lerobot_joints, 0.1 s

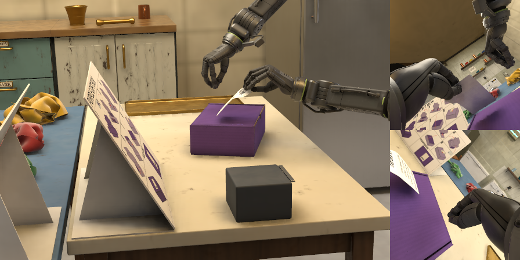R joints 84 30 -116 86 51 -20 45, 590 -58 149, 10 9 -99, 75 65 14, 0, tips 11 35 104, 18 42 105, 3 42 104, -10 42 102, -23 44 92. L joints -9 9 -37 100 68 44 -71, 477 65 170, 92 6 -39, -39 -3 -92, 0, tips 13 -34 103, 17 -42 105, 3 -43 104, -10 -39 102, -23 -40 92. Torso joints 766. Base. Camera 214 1699 497, 23 -94 -26, -97 -23 -3
{"right_j1.pos": 84.2, "right_j2.pos": 30.5, "right_j3.pos": -116.2, "right_j4.pos": 85.9, "right_j5.pos": 51.3, "right_j6.pos": -20.4, "right_j7.pos": 45.3, "right_grip.pos": 0, "right_thumb_x.pos": 11.5, "right_thumb_y.pos": 35.3, "right_thumb_z.pos": 103.8, "right_index_x.pos": 18.3, "right_index_y.pos": 42.0, "right_index_z.pos": 105.5, "right_middle_x.pos": 3.1, "right_middle_y.pos": 42.5, "right_middle_z.pos": 104.4, "right_ring_x.pos": -10.5, "right_ring_y.pos": 41.9, "right_ring_z.pos": 102.4, "right_little_x.pos": -23.1, "right_little_y.pos": 43.6, "right_little_z.pos": 91.8, "left_j1.pos": -9.1, "left_j2.pos": 8.8, "left_j3.pos": -36.8, "left_j4.pos": 100.2, "left_j5.pos": 68.2, "left_j6.pos": 44.4, "left_j7.pos": -71.2, "left_grip.pos": 0, "left_thumb_x.pos": 12.7, "left_thumb_y.pos": -33.9, "left_thumb_z.pos": 103.4, "left_index_x.pos": 17.1, "left_index_y.pos": -42.4, "left_index_z.pos": 105.2, "left_middle_x.pos": 2.9, "left_middle_y.pos": -43.4, "left_middle_z.pos": 103.9, "left_ring_x.pos": -10.0, "left_ring_y.pos": -39.4, "left_ring_z.pos": 101.8, "left_little_x.pos": -22.8, "left_little_y.pos": -40.2, "left_little_z.pos": 91.9, "t1.pos": 766.3, "forward.pos": 0.0, "left.pos": 0.0, "turn_left.pos": 0.0}

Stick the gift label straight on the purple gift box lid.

{"right_j1.pos": 84.2, "right_j2.pos": 30.5, "right_j3.pos": -116.2, "right_j4.pos": 85.9, "right_j5.pos": 51.4, "right_j6.pos": -20.3, "right_j7.pos": 45.3, "right_grip.pos": 0, "right_thumb_x.pos": 12.6, "right_thumb_y.pos": 40.5, "right_thumb_z.pos": 102.6, "right_index_x.pos": 18.9, "right_index_y.pos": 40.9, "right_index_z.pos": 105.0, "right_middle_x.pos": 3.1, "right_middle_y.pos": 42.1, "right_middle_z.pos": 104.2, "right_ring_x.pos": -10.5, "right_ring_y.pos": 41.8, "right_ring_z.pos": 102.4, "right_little_x.pos": -23.2, "right_little_y.pos": 43.6, "right_little_z.pos": 91.8, "left_j1.pos": -2.7, "left_j2.pos": 2.4, "left_j3.pos": -40.1, "left_j4.pos": 91.3, "left_j5.pos": 65.8, "left_j6.pos": 44.1, "left_j7.pos": -70.7, "left_grip.pos": 0, "left_thumb_x.pos": 14.6, "left_thumb_y.pos": -41.1, "left_thumb_z.pos": 101.2, "left_index_x.pos": 16.4, "left_index_y.pos": -34.7, "left_index_z.pos": 102.8, "left_middle_x.pos": 3.3, "left_middle_y.pos": -39.9, "left_middle_z.pos": 102.0, "left_ring_x.pos": -9.9, "left_ring_y.pos": -39.2, "left_ring_z.pos": 101.7, "left_little_x.pos": -23.6, "left_little_y.pos": -41.0, "left_little_z.pos": 91.9, "t1.pos": 766.3, "forward.pos": 0.0, "left.pos": 0.0, "turn_left.pos": 0.0}
